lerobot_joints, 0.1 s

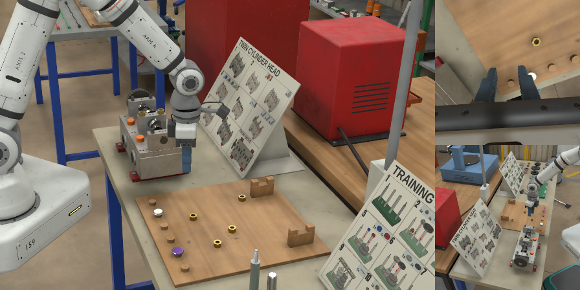R joints -44 19 121 0 40 16, 372 300 119, 0 1 -100, 46 -89 -1, 30. Torso joints 491. Base. Camera 1043 -884 871, -40 80 -46, 89 46 2
{"j1.pos": -43.8, "j2.pos": 18.5, "j3.pos": 120.9, "j4.pos": 0.5, "j5.pos": 40.3, "j6.pos": 16.0, "grip.pos": 28, "t1.pos": 491.3, "forward.pos": 0.0, "left.pos": 0.0, "turn_left.pos": 0.0}

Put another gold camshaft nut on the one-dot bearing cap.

{"j1.pos": -38.3, "j2.pos": 22.6, "j3.pos": 121.5, "j4.pos": -0.2, "j5.pos": 35.9, "j6.pos": -8.7, "grip.pos": 28, "t1.pos": 491.3, "forward.pos": 0.3, "left.pos": 0.1, "turn_left.pos": 0.0}
